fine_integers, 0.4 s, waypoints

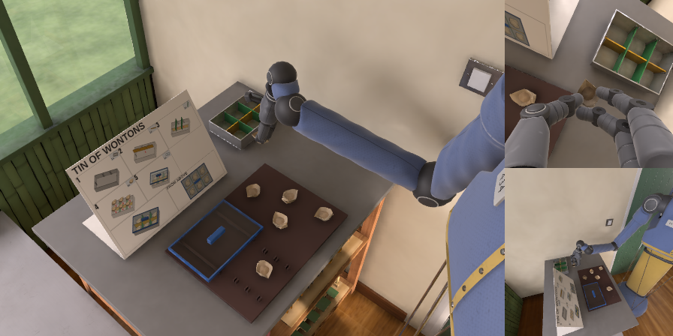R 608 -605 124, 19 -15 -97, -12 -98 12, 4, tips 0 -21 176, 15 21 180, -15 -10 160. Base. Camera 417 464 1171, 14 -65 -74, -98 -21 0
60777,-60530,12361,29847,-1681,2993,446,0,-2109,17634,1517,2138,17961,-1517,-965,16036,0,0,0

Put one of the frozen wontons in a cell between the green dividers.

64267,-67806,11919,28189,-13071,1991,0,0,-1250,17294,1517,889,17556,-1517,-1064,16020,1,2,-2
